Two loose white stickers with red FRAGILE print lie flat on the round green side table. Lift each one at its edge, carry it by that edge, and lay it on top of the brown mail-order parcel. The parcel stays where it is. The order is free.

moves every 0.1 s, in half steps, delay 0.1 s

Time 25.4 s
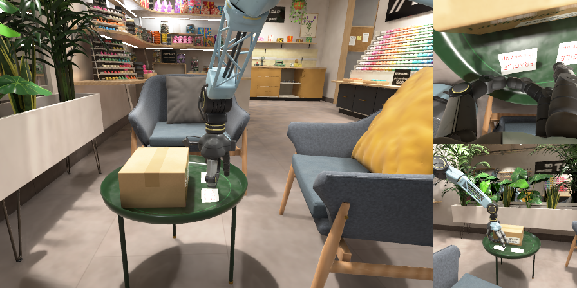C516 R502592443500600500515500599000t500491656i530606671m500512658r470606670e532449358

Rt500483502i500515488m500513502r500513490
Ri500511491r500509494
Rt500494499m500503500r500506496
Rt500498499i500505496r500504497
hold
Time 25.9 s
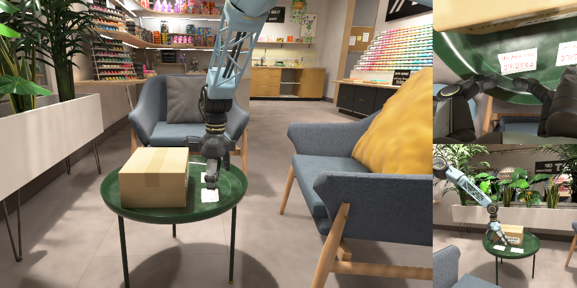C516 R502592443500600500515500599028t500473658i530621660m500525660r470623658e532449358

Ri500502498m500499500
hold
hold
R499520497
R499540495500498500500
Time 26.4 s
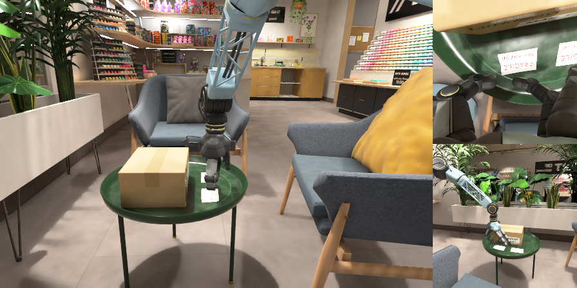C516 R501592443500600500515500599028t500473657i530624657m500524660r470625657e532449358

R499554495
R499550497
R501546498
R501536498
R501526498
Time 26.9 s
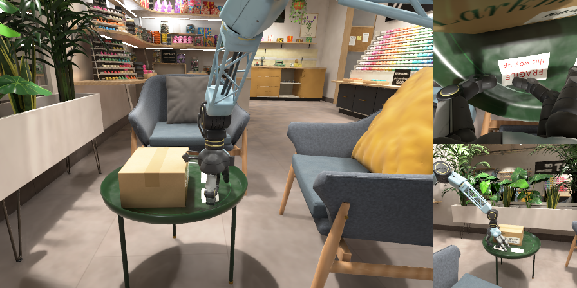C516 R501605442500600500514500599028t500473657i530624657m500524660r470625657e530457360

R498518499
Rt500501501m500501501
R500512500
Rt500501501i500499501m500499501r500499501
Rt500503500i500494505m500494499r500495504
Rt500507498i500493506m500489496r500493506
R500512500t500512495i500493506m500481491r500493506
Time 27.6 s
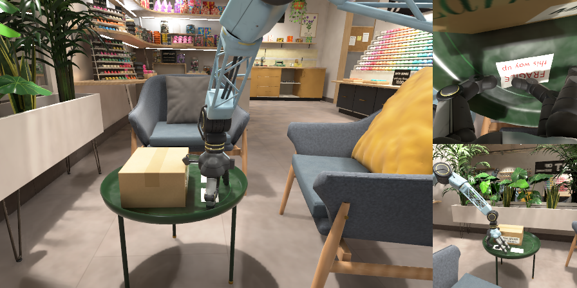C516 R501607442500600500514500599024t500474656i530623658m500522658r470624658e529459361

Rt500517493i500492506m500476486r500492506
Rt500516494m500480489
Rt500513496i500492506m500487495r500492506
Rt500513496i500492506m500486495r500492506
R500508496t500513495m500483492
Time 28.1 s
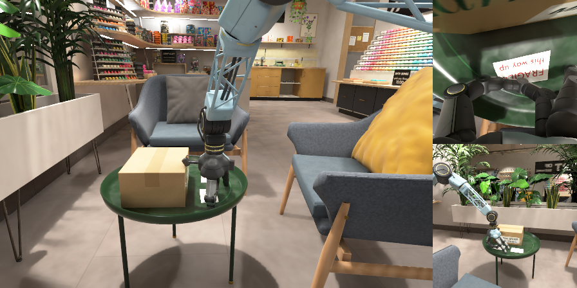C516 R501607442500600503514497599000t500486653i530619661m500505652r470620661e529459360

R500508496t500514494m500481490r500492506
R500508496t500515493i500492506m500480488
Rm500479488
Rt500515492m500479487r500492506
Rt500515492i500492506m500478486
Rt500516491
R500506496r500492506
R500504496m500477485
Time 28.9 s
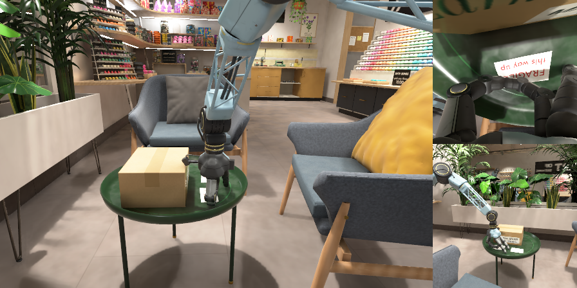C516 R501607442500600503514497599000t500489655i530617664m500506656r470617663e529458360

R500496496i500492506
R500486496t500516490r500492506
R502470497i500492505m500476484r500492505
R501454498i500493504r500492505
R500452500i500495503r500493504
